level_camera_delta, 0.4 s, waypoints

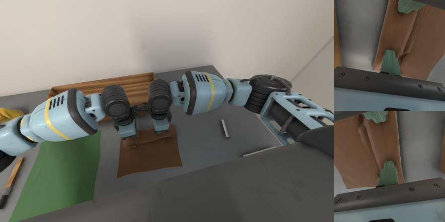R -37 470 266, -8 100 -2, -24 0 97, 0. L -132 470 248, 7 100 2, 23 0 -97, 0. Base. Head -14 52. Camera 500, 0 78 62, 100 0 0

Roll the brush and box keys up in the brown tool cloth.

R501502494500500500500 L501502493499500500503 B500500500
